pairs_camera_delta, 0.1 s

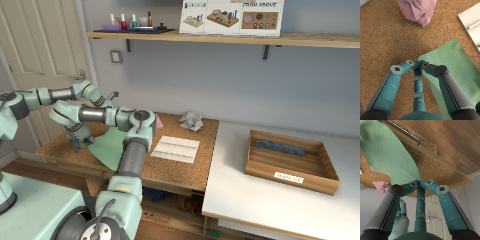R -419 100 895, -7 53 85, -96 -26 9, 0, tips 0 -7 147, 6 5 147, -5 6 147. L -353 -7 1093, 27 54 80, 95 1 -32, 0, tips 0 5 148, 6 -7 147, -5 -9 148. Base. Camera 666, 1 -88 -47

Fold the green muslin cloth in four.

R: position x=-7 y=-5 z=-10 grip=+3 thumb thumb_x=+0 thumb_y=+14 thumb_z=-8 index index_x=-15 index_y=-10 index_z=-11 middle middle_x=+15 middle_y=-11 middle_z=-11 | L: position x=+0 y=-3 z=-12 rotation rx=-0.1 ry=+0.0 rz=+0.1 grip=+4 thumb thumb_x=+0 thumb_y=-15 thumb_z=-8 index index_x=-14 index_y=+11 index_z=-10 middle middle_x=+16 middle_y=+15 middle_z=-11 | base forward=+0 left=+0 turn_left=+0.0
